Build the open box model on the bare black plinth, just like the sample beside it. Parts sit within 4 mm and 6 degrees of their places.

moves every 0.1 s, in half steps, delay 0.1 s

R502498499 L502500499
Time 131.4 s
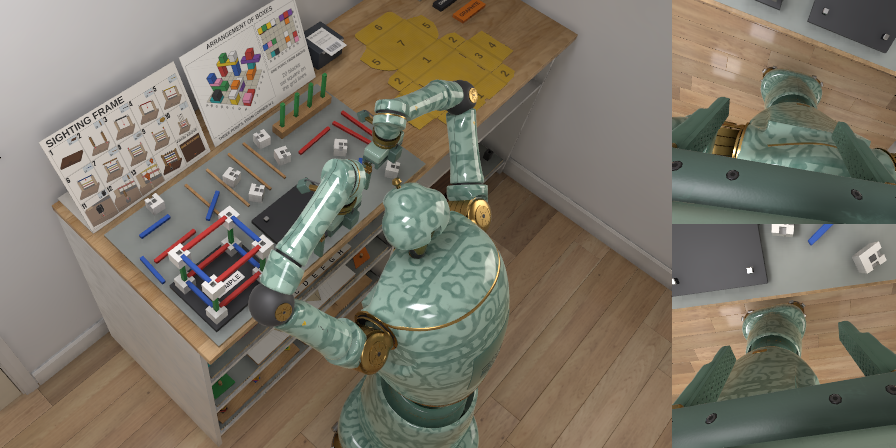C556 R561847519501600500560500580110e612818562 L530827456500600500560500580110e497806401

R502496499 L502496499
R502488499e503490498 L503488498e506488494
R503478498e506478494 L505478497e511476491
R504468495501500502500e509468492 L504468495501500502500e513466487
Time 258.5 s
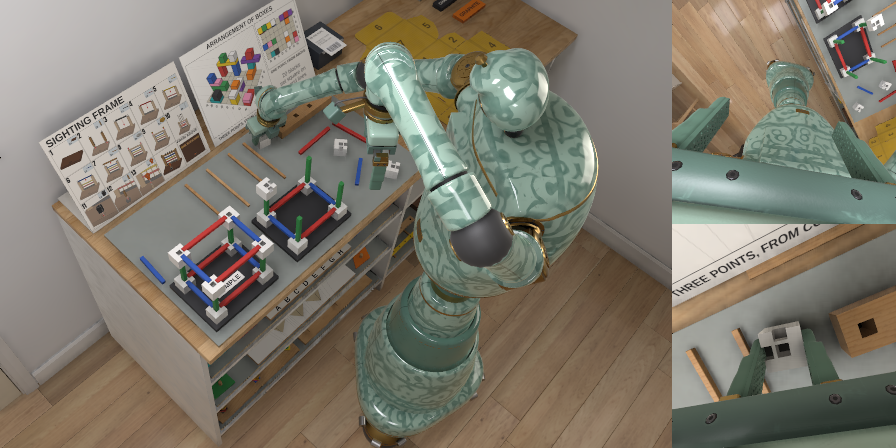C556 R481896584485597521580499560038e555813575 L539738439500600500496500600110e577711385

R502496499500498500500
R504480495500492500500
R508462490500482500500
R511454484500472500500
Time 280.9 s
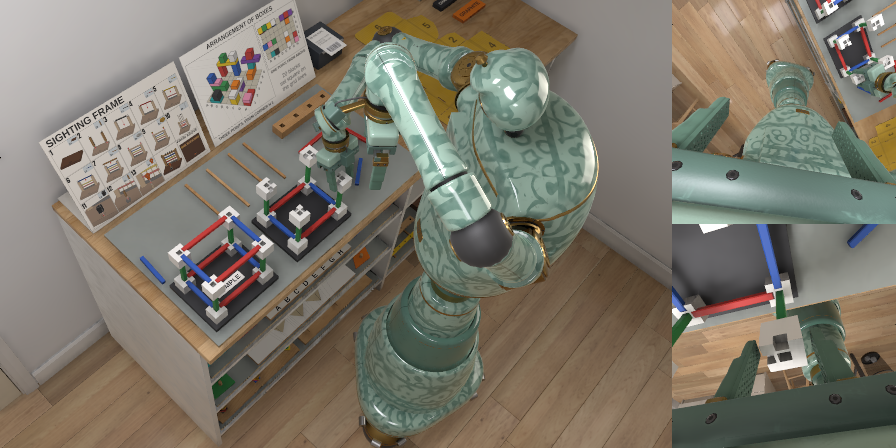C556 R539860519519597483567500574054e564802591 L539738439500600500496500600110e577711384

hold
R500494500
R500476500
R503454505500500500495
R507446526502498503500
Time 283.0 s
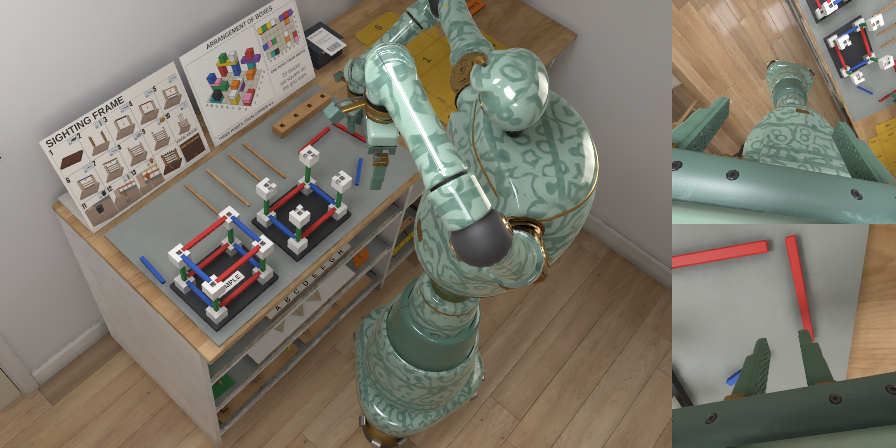C556 R552884592502600498555500583032e600780611 L539737439500600500496500600110e577711384

R506544529505498504500
R502524511
R499506503
hold
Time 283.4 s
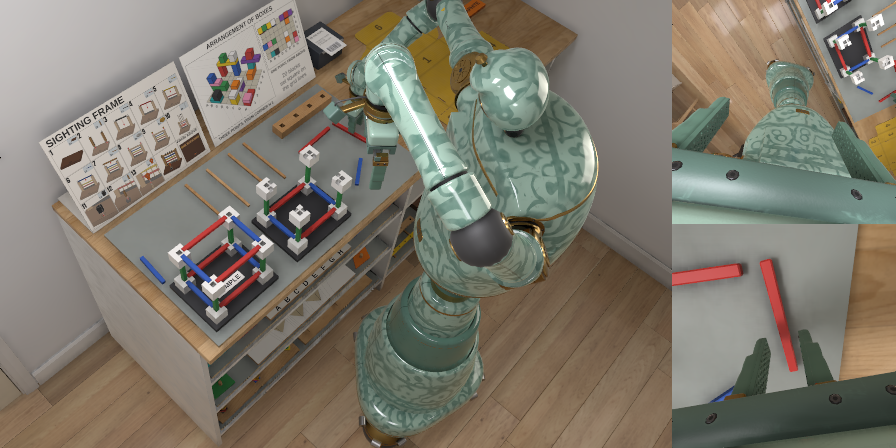C556 R552890596501600500555500584032e599782611 L539737439500600500496500600110e577711384

hold
R501512497
R501528497500498500500
R500534500
R500530500
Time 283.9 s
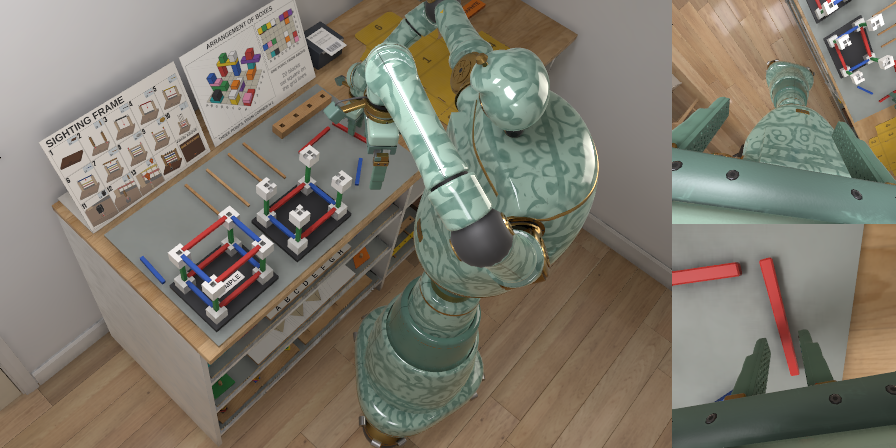C556 R552894596501600500554500584032e597786610 L539737439500600500496500600110e577711384

R502520499
R503512501
hold
R500500500
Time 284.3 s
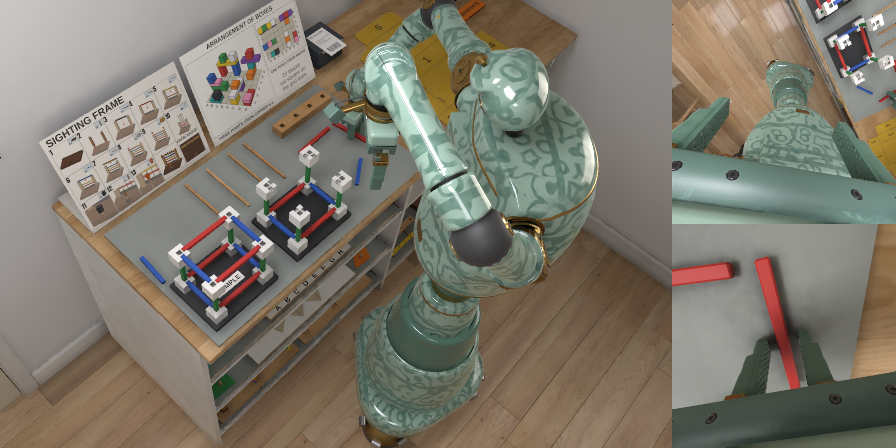C556 R553899596501600500554500584032e597788610 L539737439500600500496500600110e577711384

R500498500500500500469
hold
hold
hold
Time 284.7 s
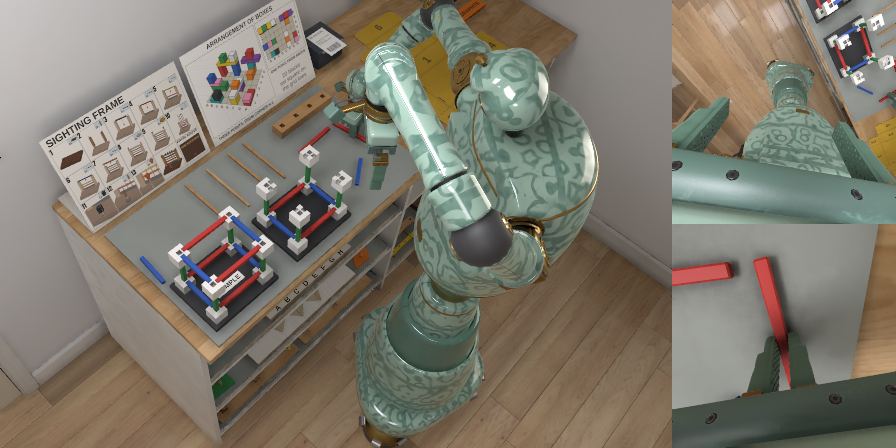C556 R553899596501600500554500584011e597788610 L539737439500600500496500600110e577711384

R500496500
R500476500
R500450500
R502426499
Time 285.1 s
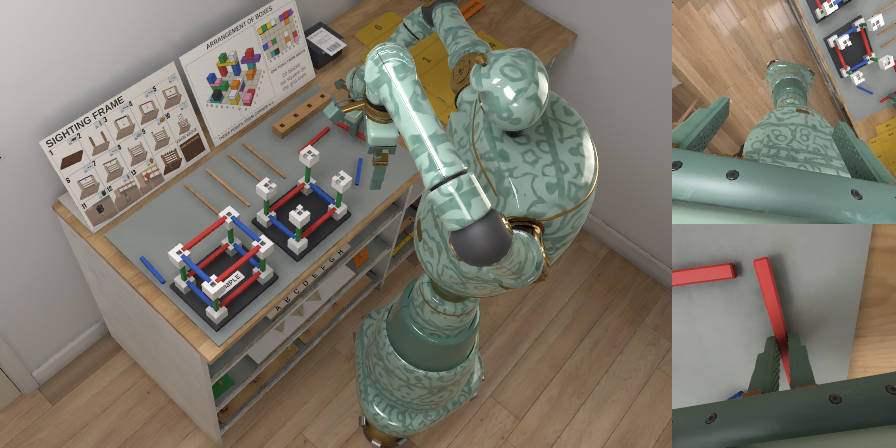C556 R552893596500600500554500584011e598784611 L539738440500600500496500600110e577711384

R499408498498498501500
R496408493499488498500
R492414486499476498500
R482424474500468500500
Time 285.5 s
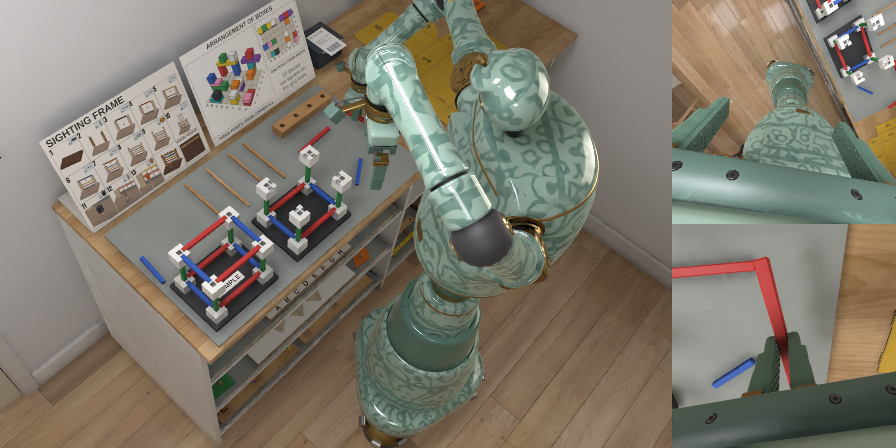C556 R552874595500600500546500589011e604772612 L539737439500600500496500600110e577711385

R471432459500466500500
R465444449499466498500
R460452442499464498500
R457462437500464500500
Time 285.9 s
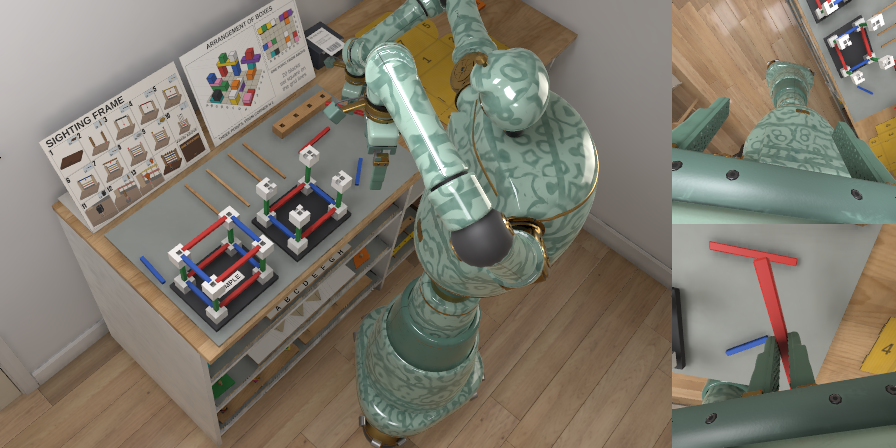C556 R544861584501600500521500598011e602773612 L539738439500600500496500600110e577711385

R454468435500466500500
R454474432500466500500
R454478432500464500500
R453482433500466500500e438544479
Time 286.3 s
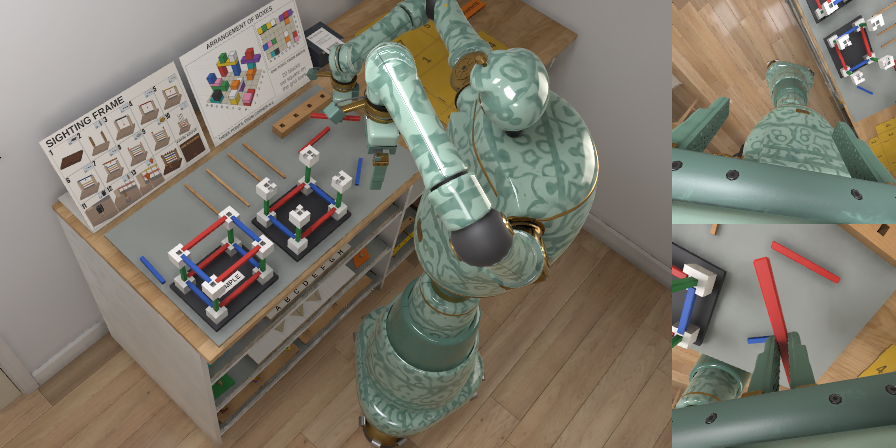C556 R533854567501600500490500599011e591784609 L539737439500600500496500600110e577711385

R451484431498466501500e435538474
R453484430498466501500
R453486430500466500500
R454486432501466502500
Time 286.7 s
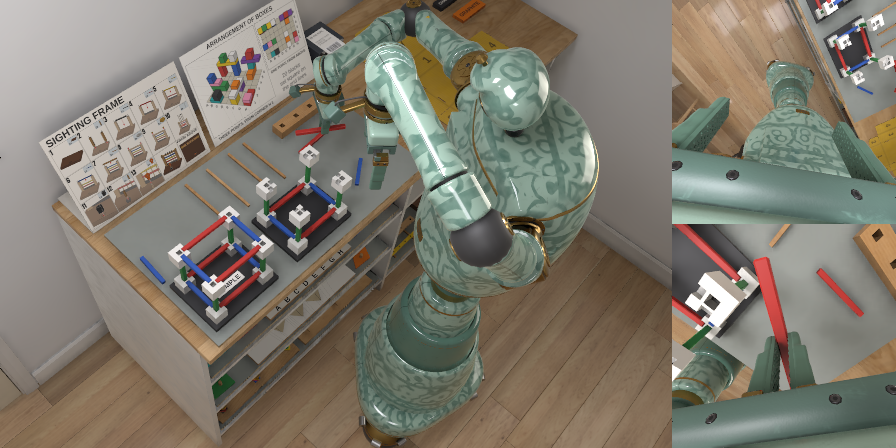C556 R523851554501600500467500594011e576792602 L539737439500600500496500600110e576711384

R453486433501464502500
R451486431500466500500
R453486430498466501500
R453488430498466501500
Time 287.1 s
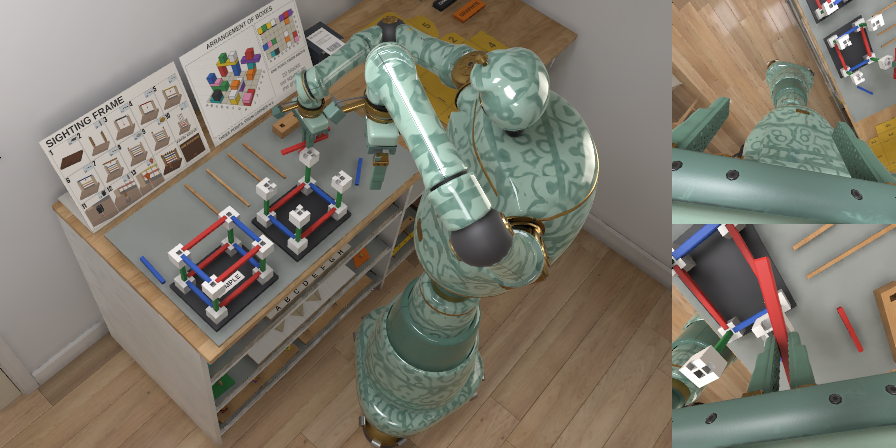C556 R512848539501600500443500582011e562797591 L539737439500600500496500600110e576711384

R455492434500466500500
R467506450501472502500
R479520468499480503500
R492518486
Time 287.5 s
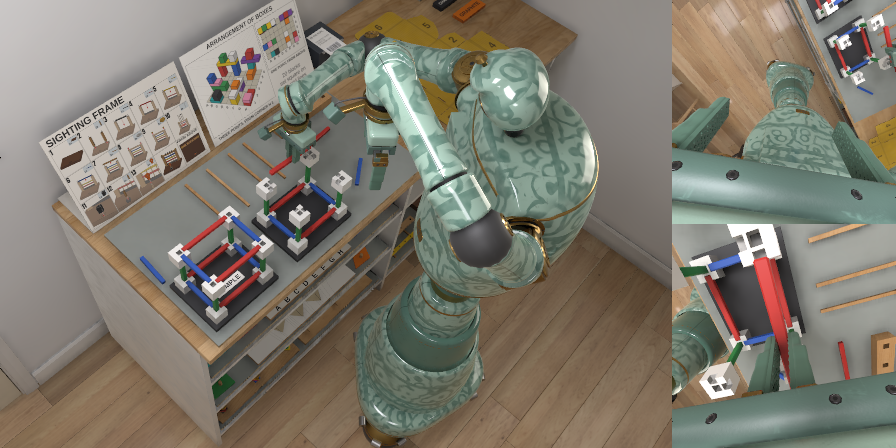C556 R505850527501600500427500568011e553800580 L539738439500600500496500600110e576711384

R498506497500498500500
hold
hold
R503506501
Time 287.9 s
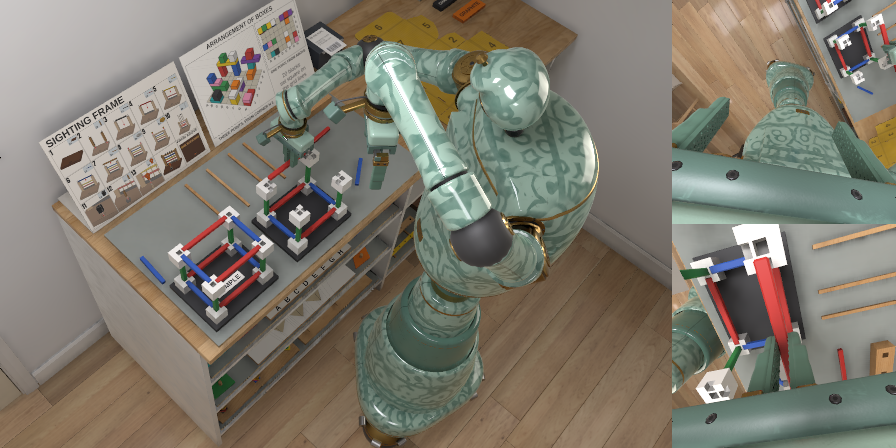C556 R504850527501600500426500567011e552801580 L539737439500600500496500600110e576711384

R504514502
R503518501
R500516500499500503500
R500512500
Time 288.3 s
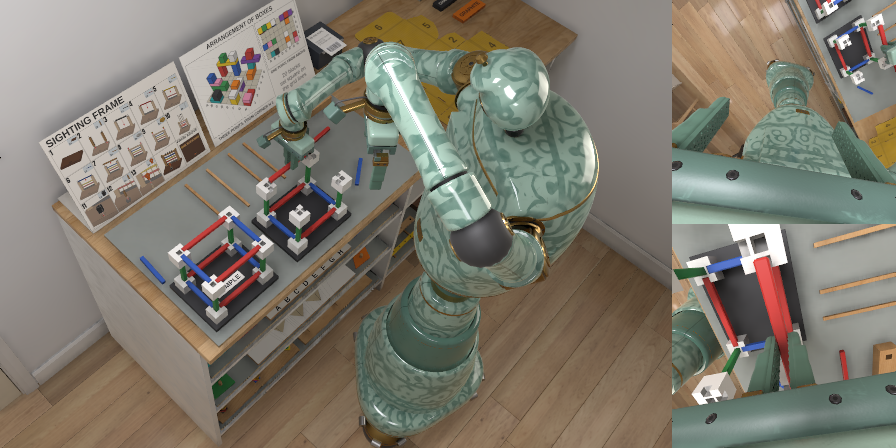C556 R505854527500600500426500567011e553803580 L539737439500600500496500600110e576711384

R500510500500500500500
R500510500
R500510500
R501506502
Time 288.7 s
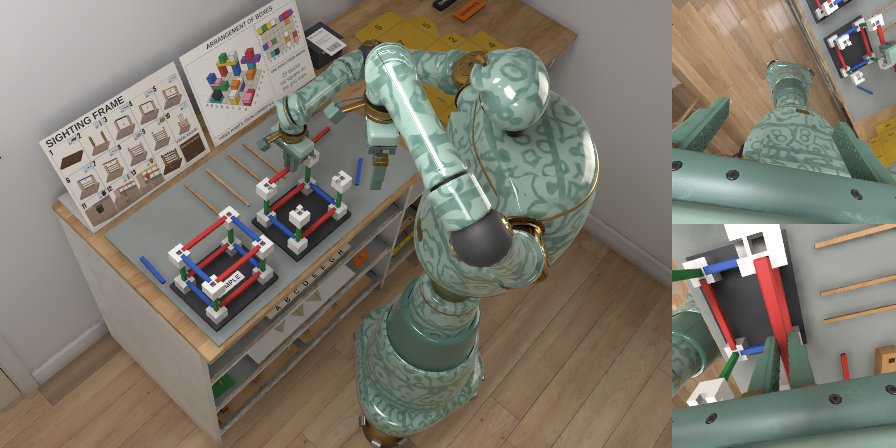C556 R504857527500600500426500567011e554804579 L539738439500600500496500600110e576711384

hold
hold
hold
R502500499500500500517
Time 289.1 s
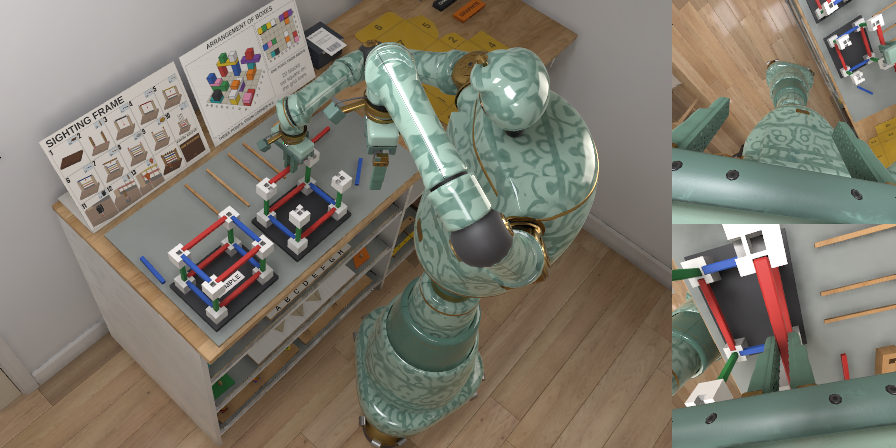C556 R505857527500600500426500567011e554804579 L539737439500600500496500600110e576711384

hold
hold
hold
R500486500
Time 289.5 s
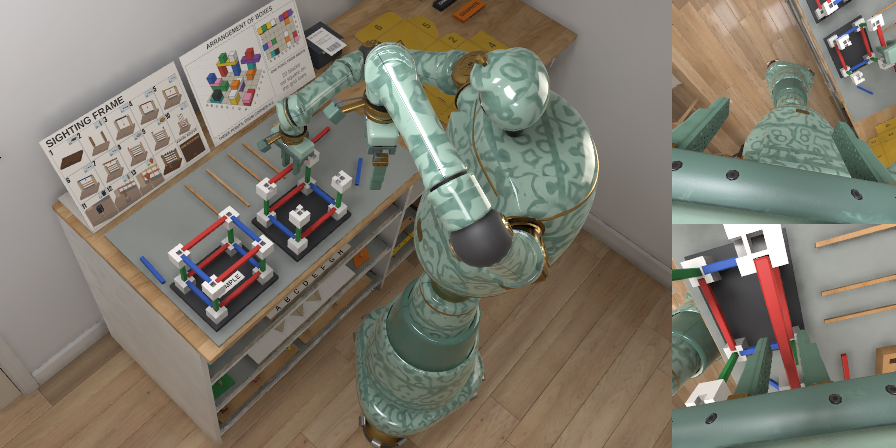C556 R505857527500600500426500567028e554804579 L539738439500600500496500600110e576711384

R499462503
R499454522
R497462553500498500500
R495490578
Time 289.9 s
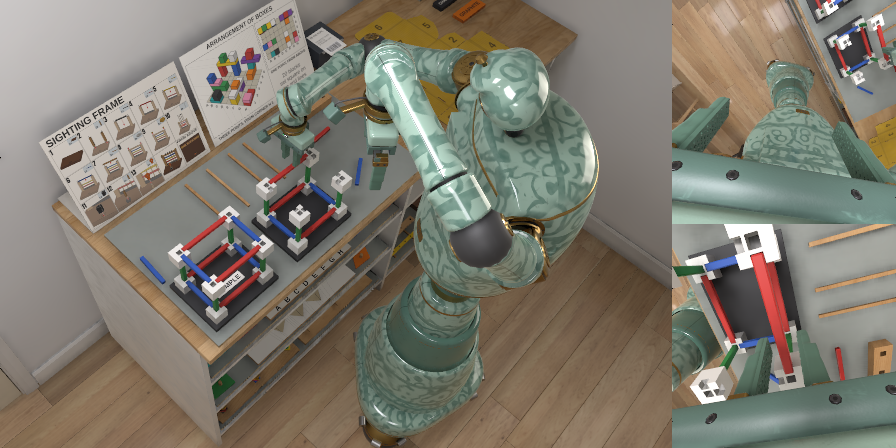C556 R504849532500600500426500567028e555799583 L539738439500600500496500600110e576711384

R496522586500498500500
R498546585500498500503e542520531
R501554586500498500500
R508554584500498500500
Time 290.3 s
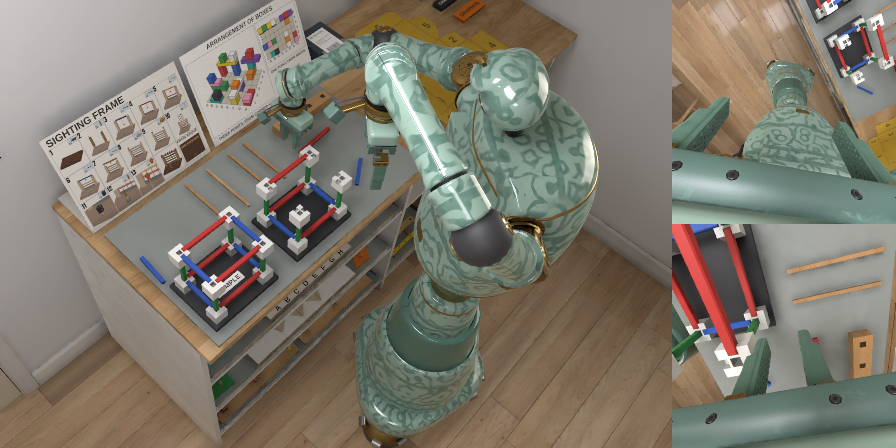C556 R503857552500600500425501566031e564802591 L539738439500600500496500600110e577711385

R518554580501498502500
R529556578501498502500
R537556576500498500500
R542556573500498500500
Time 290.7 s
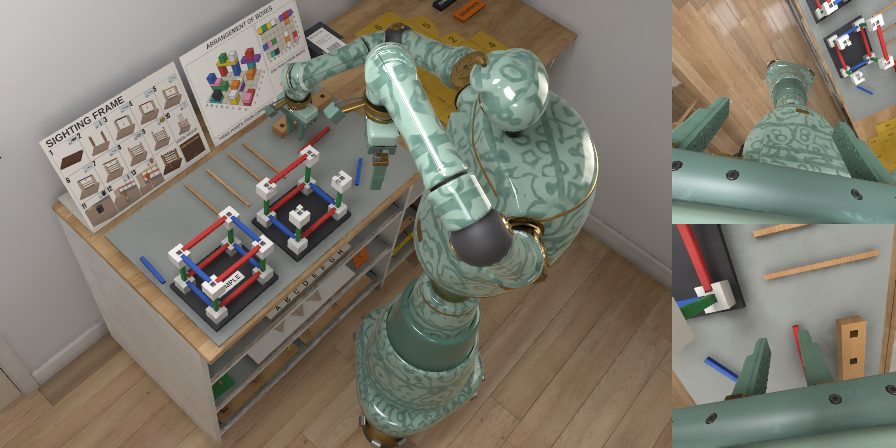C556 R509870569500600500424500564031e574803597 L539737439500600500496500600110e577711385

R547554567
R552554567500498500500
R551556565
R541556552500498500500
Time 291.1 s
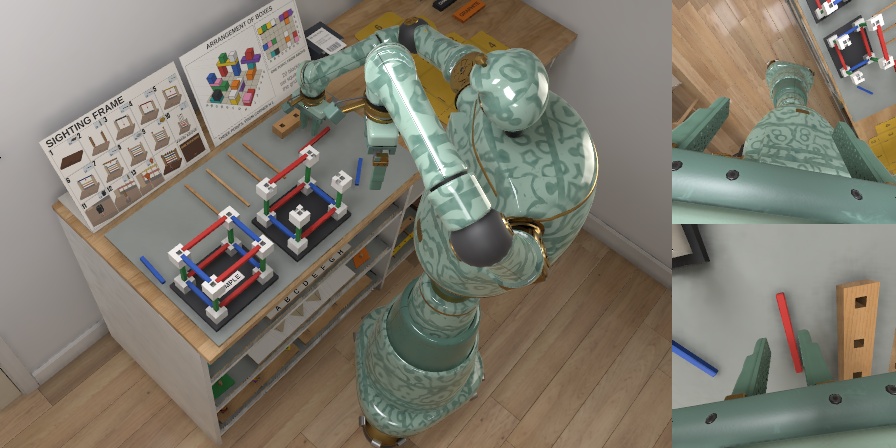C556 R520882584500600499423501563031e584802603 L539737439500600500496500600110e577711385

R526552531
R514536515
R505516504
hold
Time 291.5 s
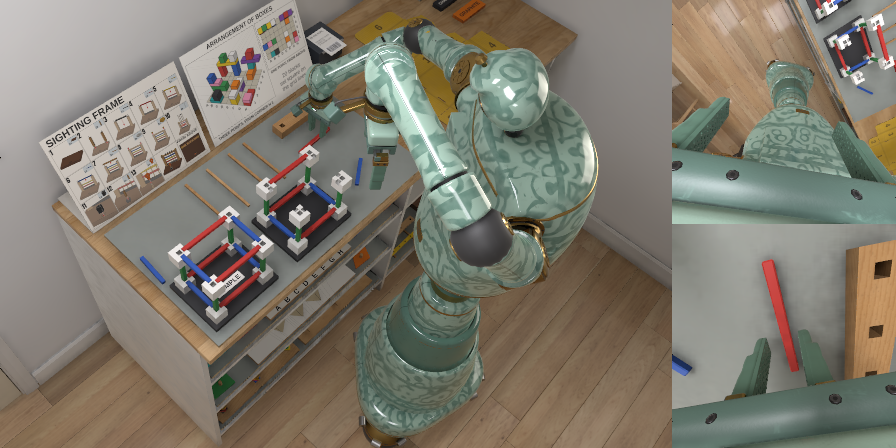C556 R523890589500600499422501563031e586803602 L539738439500600500496500600110e577711385

hold
hold
hold
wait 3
R500512500
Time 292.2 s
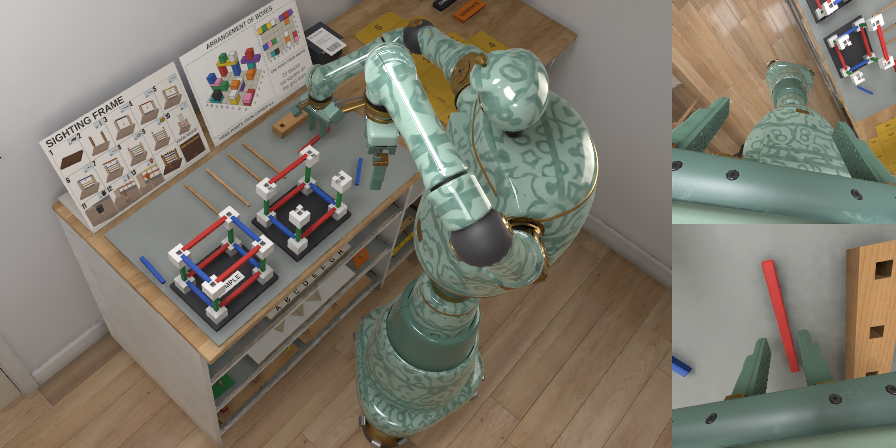C556 R523890589500600499422501563031e586803602 L539737439500600500496500600110e577711385

R500528500501498502500
R500534500
R501530502
R502520499
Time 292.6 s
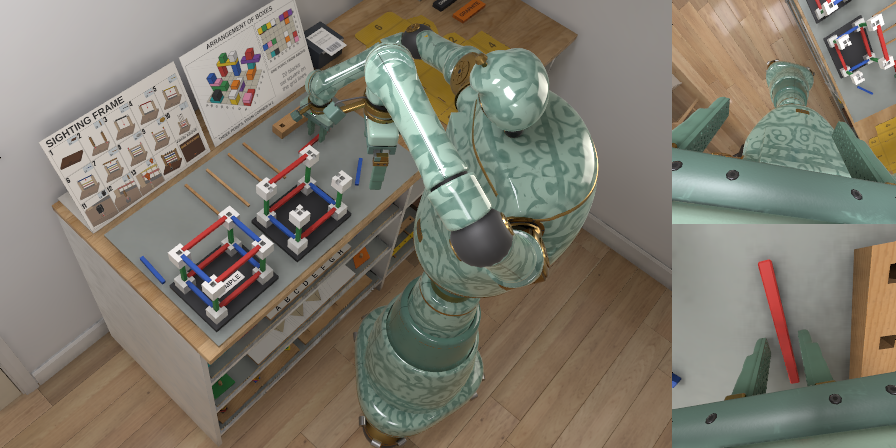C556 R523897589500600500422500562031e585807600 L539737439500600500496500600110e577711385

R500512500
hold
hold
R502498499500500500469
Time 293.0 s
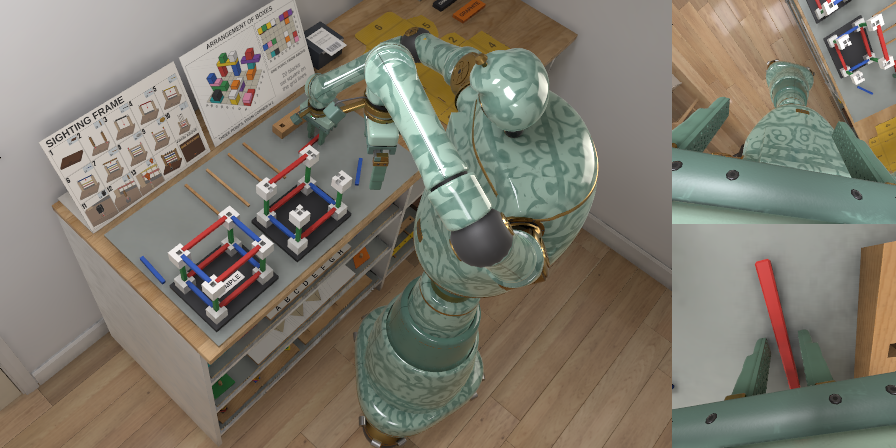C556 R523899589500600500422500562031e585808600 L539737439500600500496500600110e577711385

hold
hold
R500500500
R500496500
R500476500
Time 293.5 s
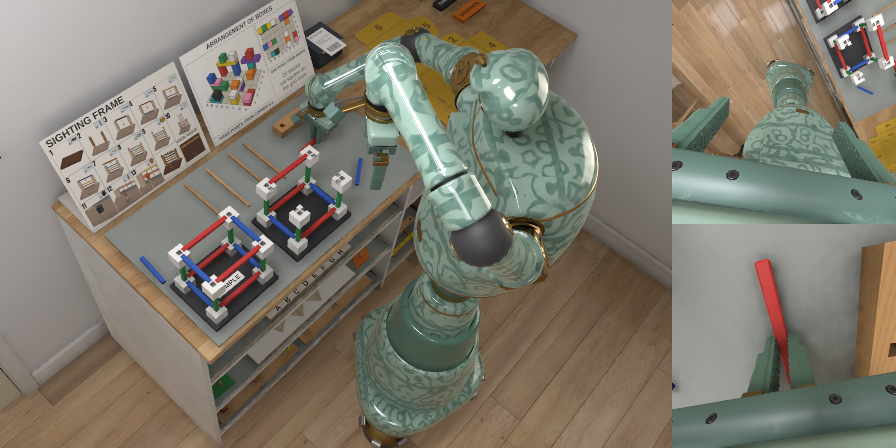C556 R523898589500600500421500562011e585808600 L539737439500600500496500600110e577711385

R500450500
R500424500
R502406499
R503400501
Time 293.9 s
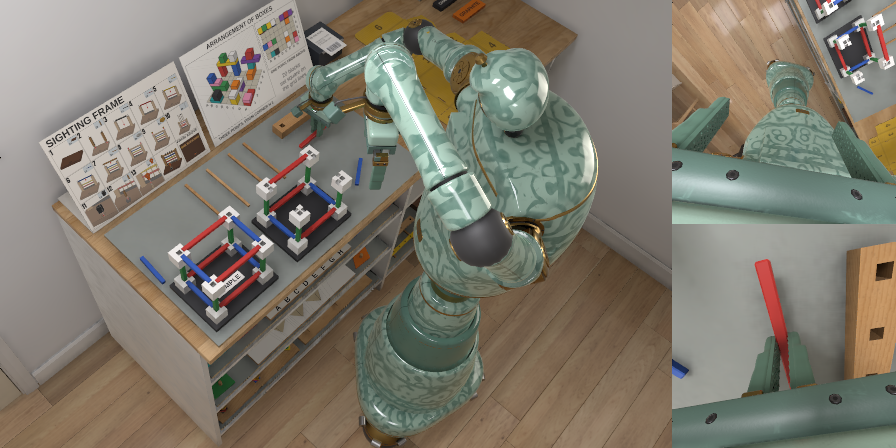C556 R523886589499600500422499562011e588799605 L539737439500600500496500600110e577711385

R502398499
R501400486499502498500
R500408469
R501420448
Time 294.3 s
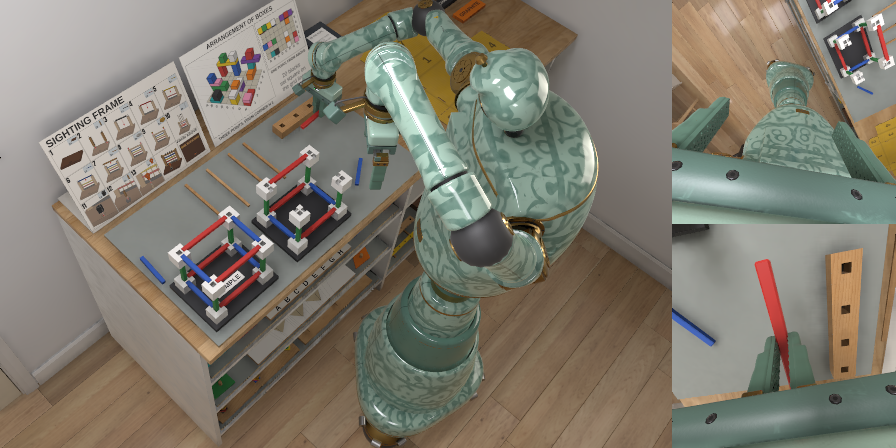C556 R523864587500600500422500563011e590789608 L539737440500600500496500600110e577711385

R502436426499502498500
R503452412
R505466404500502500500
R503476400
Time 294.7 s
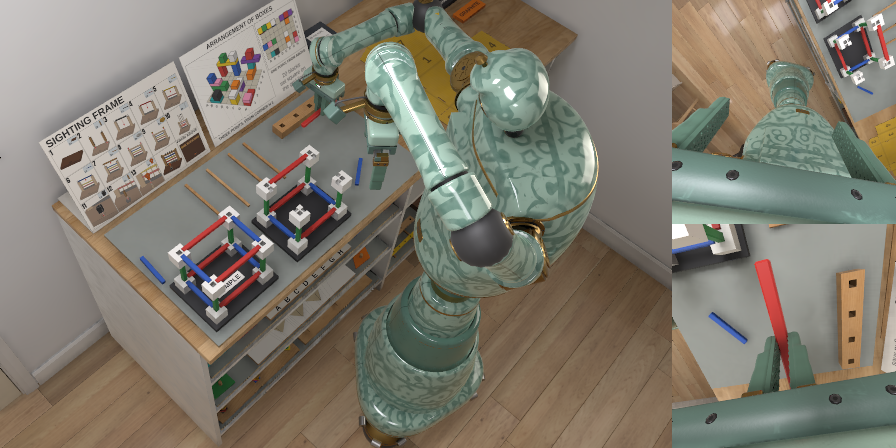C556 R524851570500600500423500564011e585790606 L539738439500600500496500600110e577711385

R503482400500502500500
R505490399499502498500
R504492397
R504494397500502500500
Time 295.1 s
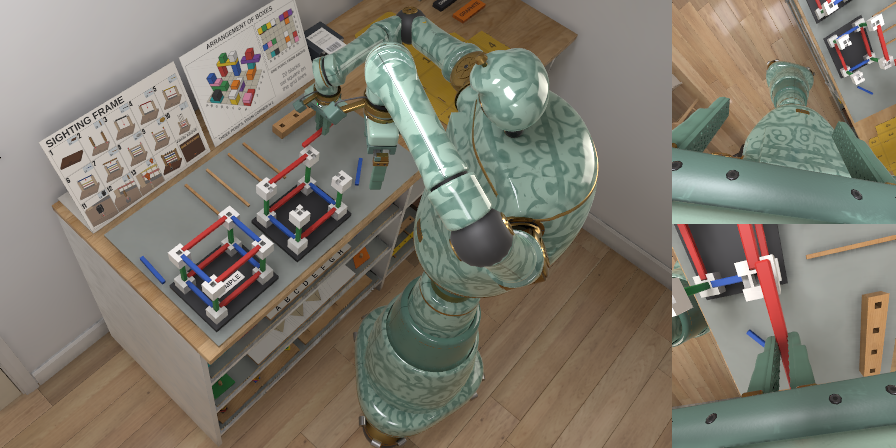C556 R525848548500600500424500565011e573797599 L539737439500600500496500600110e577711385

R504494397
R505494399
R505494399497502499500
R504496397e440516431
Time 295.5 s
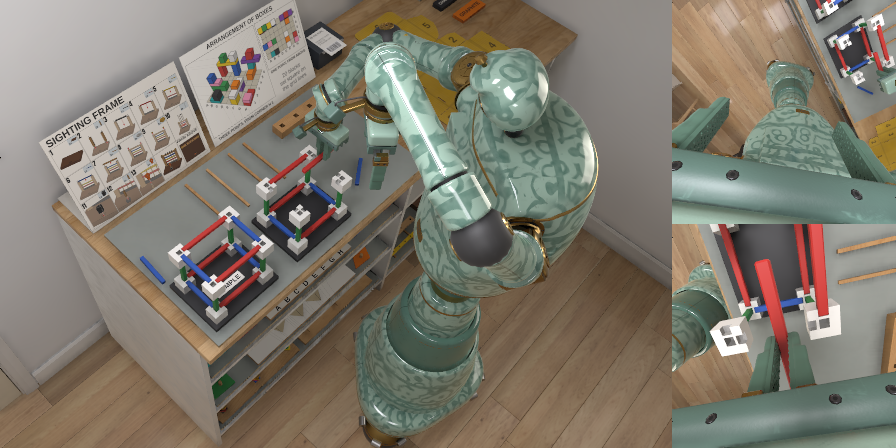C556 R526847525500600501424499566011e558801586 L539737439500600500496500600110e577711385

R503502405500502500500e446514430
R504514430500502500500e467518445
R503526458
R501520483
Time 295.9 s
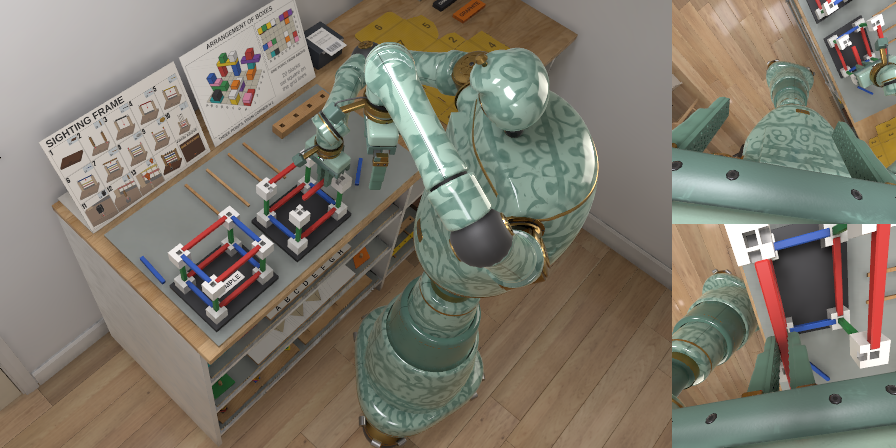C556 R526850507500600501426500567011e550805574 L539738439500600500496500600110e576711384

hold
hold
hold
R502506499
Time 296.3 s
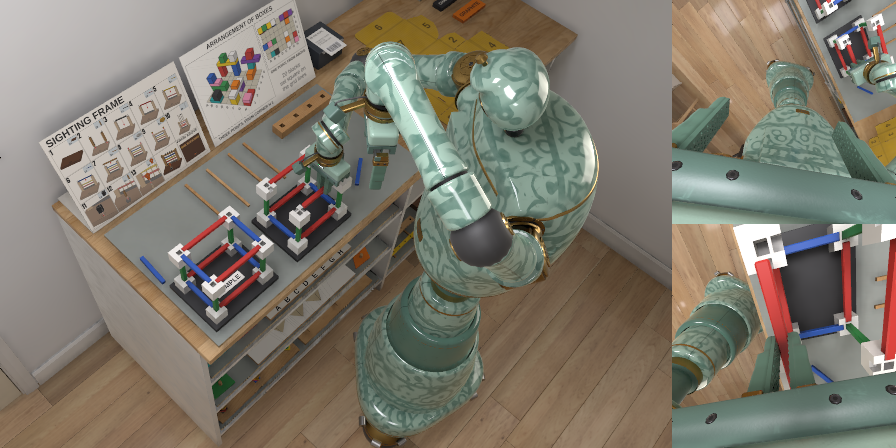C556 R526850506500600500426500567011e550806573 L539737439500600500496500600110e576711384

R500514500498500501500
R500516500
R501514502
R500512500
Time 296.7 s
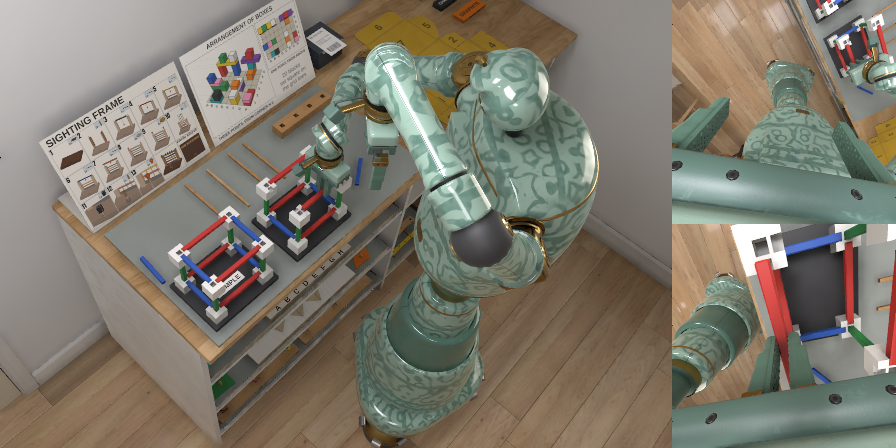C556 R526853506500600499426500567011e552808574 L539737439500600500496500600110e576711384

R500512500
R500512500
R500510500
hold
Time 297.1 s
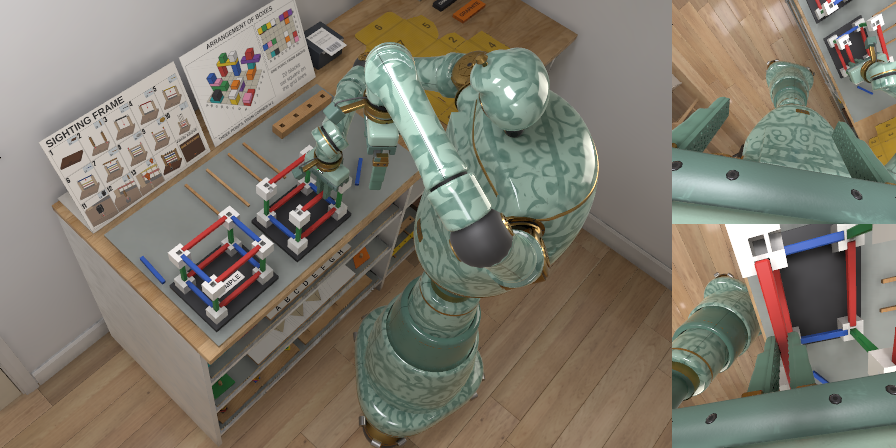C556 R526856506500600500426500567011e553810573 L539737439500600500496500600110e576711384

hold
hold
hold
R503500501
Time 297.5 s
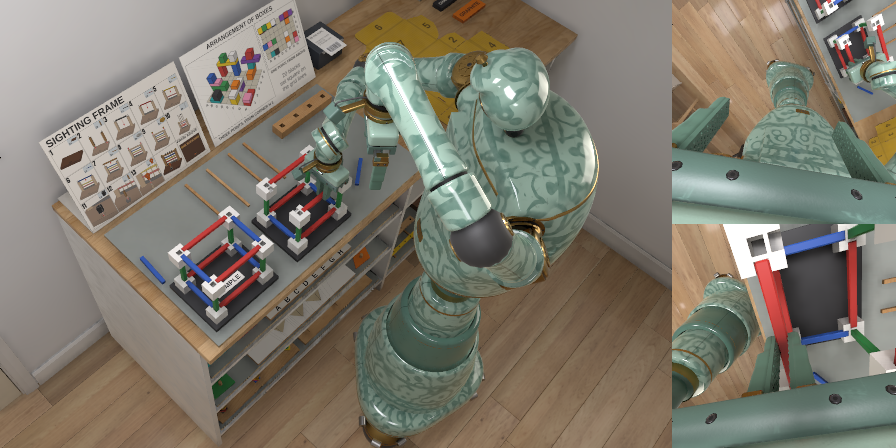C556 R526857506500600500426500567011e553810573 L539738439500600500496500600110e576711384

hold
hold
hold
R500500500500500500517
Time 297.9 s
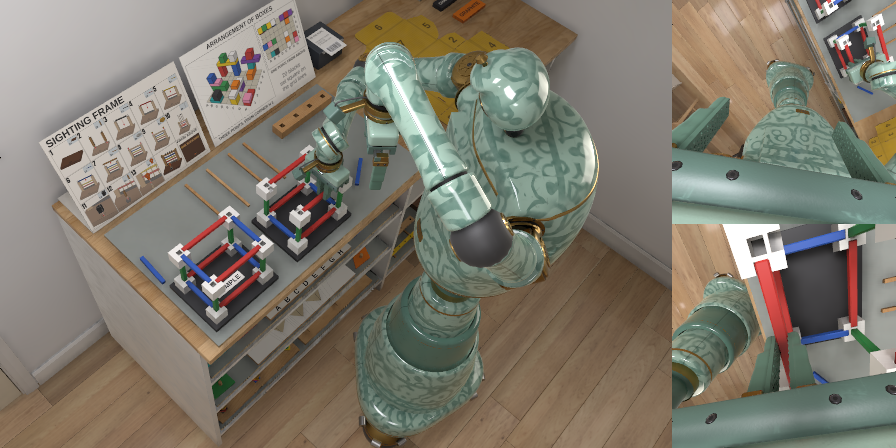C556 R526857506500600500426500567011e553810573 L539737439500600500496500600110e576711384

hold
hold
hold
R503488501
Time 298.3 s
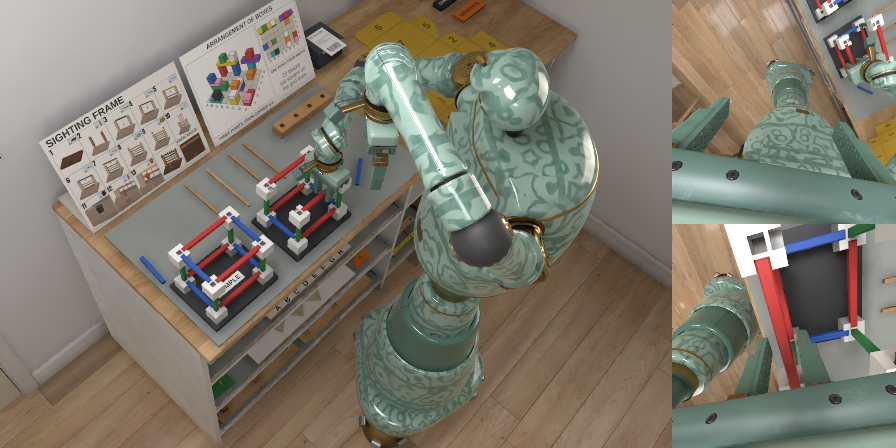C556 R526857506500600500426500567028e553810573 L539738439500600500496500600110e576711384

R503466501
R507450512500496500500
R516444530500488500500
R529462552500482500500e527478549
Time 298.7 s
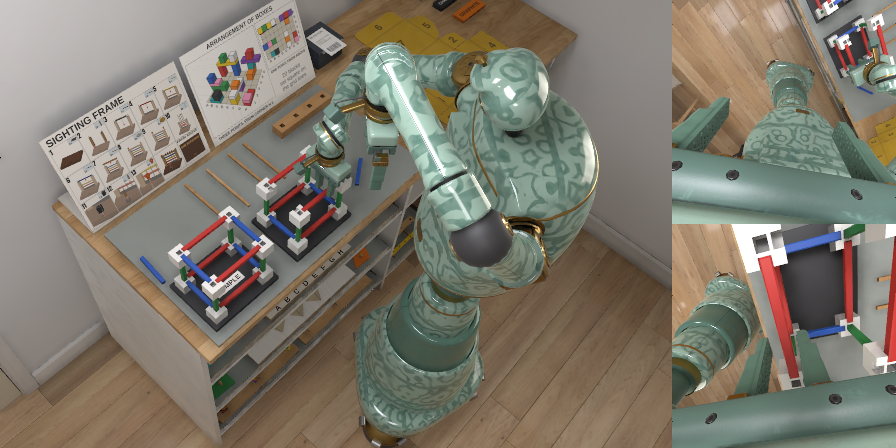C556 R528849508500600500424500565028e552803577 L539738439500600500496500600110e576711384

R541496571500478500500
R546524580502476499503
R545534583502474499500
R544536581502476499500
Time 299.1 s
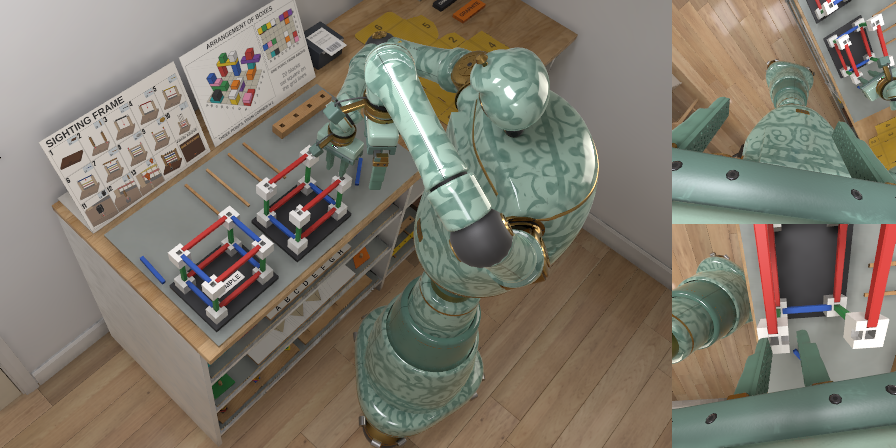C556 R536849524500600499414500551031e566803592 L539737440500600500496500600110e576711384

R546538580502476499500
R545536578500476500500
R545536578500476500500
R545536578502476499500
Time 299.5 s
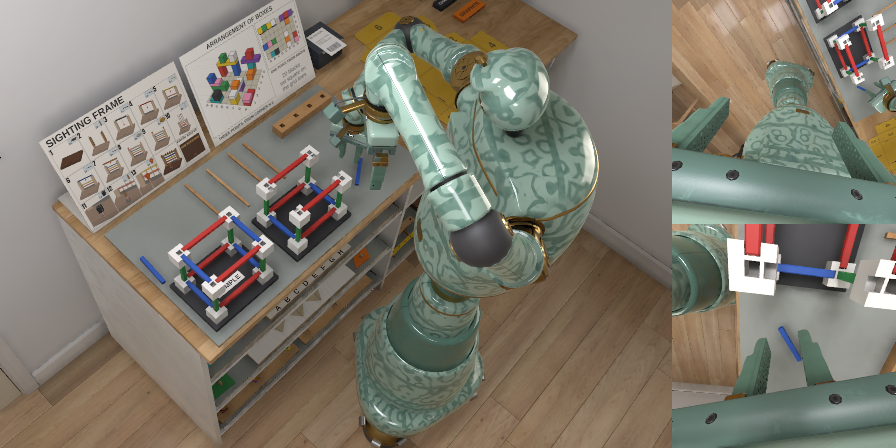C556 R546857542500600499406500534031e586797605 L539737439500600500496500600110e576711384

R546538580502474499500
R537548569500476500500
R526566547500482500500
R515582526500488500500
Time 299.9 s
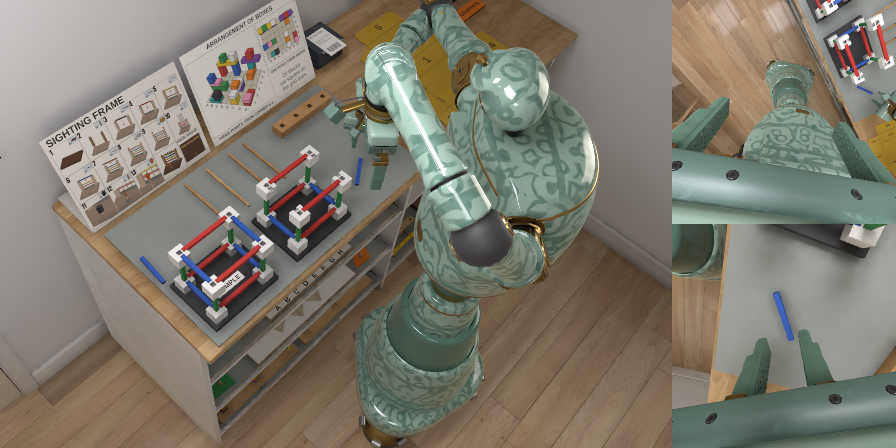C556 R555868557500600500401500517031e597786610 L539737439500600500496500600110e576711384

R505590509
R501584502
R500566500
R502542499
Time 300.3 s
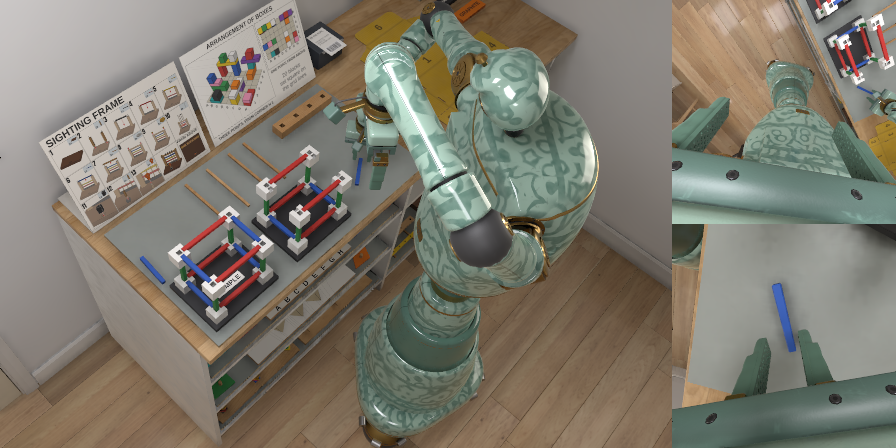C556 R556886560501600500401501513031e596797607 L539738439500600500496500600110e576711384

R502516499
hold
hold
R500500500
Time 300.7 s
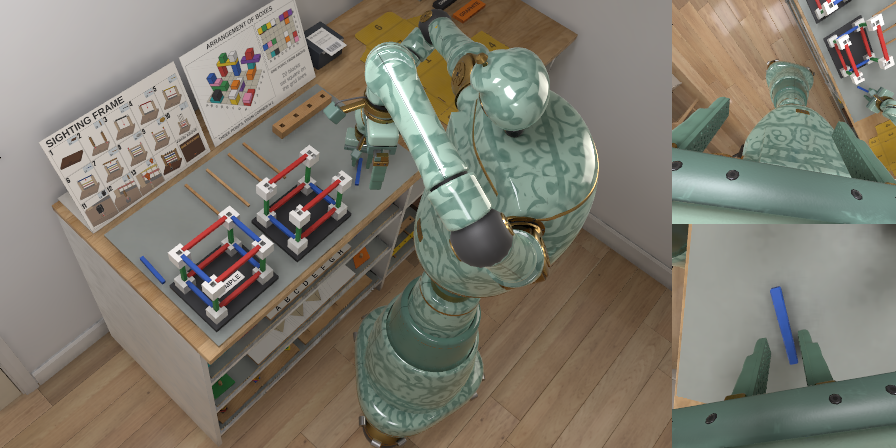C556 R556890560500600500401500513031e596798607 L539737439500600500496500600110e576711384

R500500500
R499506498
R497520499
R497532499
R497534499
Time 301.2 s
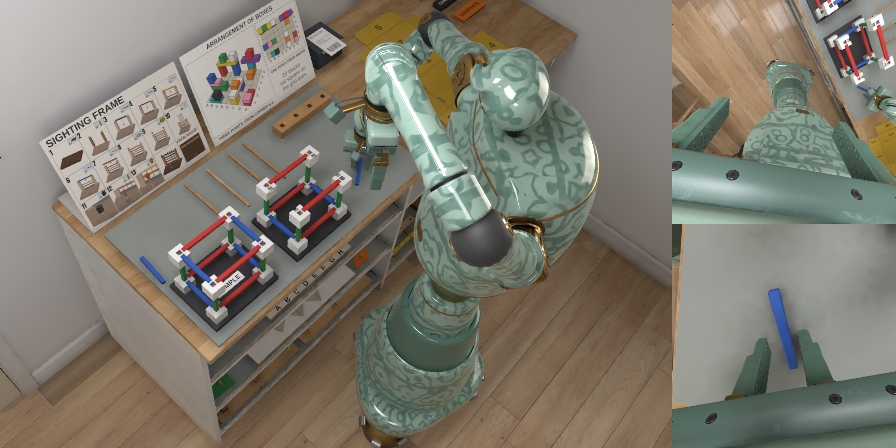C556 R555894559501600500401501513031e596801606 L539737439500600500496500600110e576711384

R500526500
R500516500
R500506500
hold
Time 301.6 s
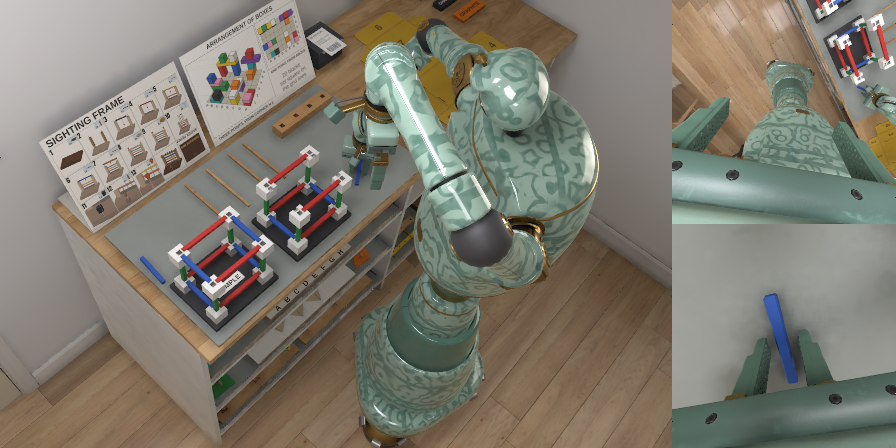C556 R555899559500600500401500513031e595804604 L539737439500600500496500600110e576711384

R502500499500500500469
hold
hold
hold
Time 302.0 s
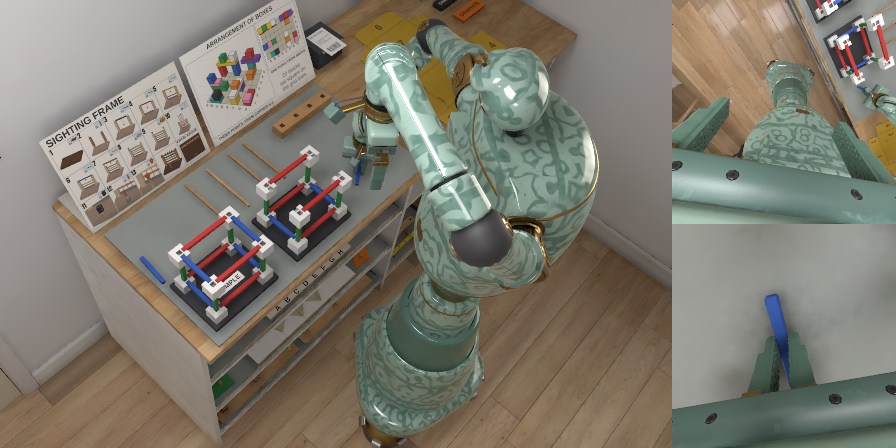C556 R555899559500600500401500513011e595804604 L539737439500600500496500600110e576711384

R500496500
R500474500
R500448500
R500426500500494500500
R499414498500488500500
